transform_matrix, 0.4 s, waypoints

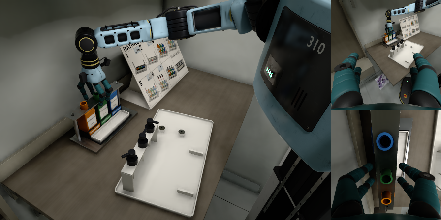R 557 -372 1000, -1 0 -100, -84 54 1, 53, tips 19 -35 131, 19 35 131, -19 35 131, -19 -35 131. L 326 284 1238, 37 -85 -37, -93 -37 -8, 112, tips 19 66 131, 19 -66 131, -19 -66 131, -19 66 131. Base. Camera 374 332 1506, -9 -77 -63, -100 7 5
right matrix: -0.536 -0.844 -0.008 0.557 -0.844 0.536 -0.001 -0.372 0.005 0.006 -1.000 1.000; gripper: 0.053; thumb: 0.019 -0.035 0.131; index: 0.019 0.035 0.131; middle: -0.019 0.035 0.131; ring: -0.019 -0.035 0.131
left matrix: 0.070 -0.925 0.373 0.326 -0.368 -0.372 -0.852 0.284 0.927 -0.078 -0.366 1.238; gripper: 0.112; thumb: 0.019 0.066 0.131; index: 0.019 -0.066 0.131; middle: -0.019 -0.066 0.131; ring: -0.019 0.066 0.131
base: 0.000 0.000 0.000

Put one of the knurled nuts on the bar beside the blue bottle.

right matrix: -0.533 -0.832 0.153 0.546 -0.845 0.532 -0.051 -0.370 -0.039 -0.157 -0.987 1.042; gripper: 0.042; thumb: 0.019 -0.030 0.131; index: 0.019 0.029 0.131; middle: -0.019 0.029 0.131; ring: -0.019 -0.029 0.131
left matrix: 0.070 -0.925 0.374 0.326 -0.368 -0.372 -0.852 0.284 0.927 -0.078 -0.366 1.237
base: 0.000 0.000 -0.001
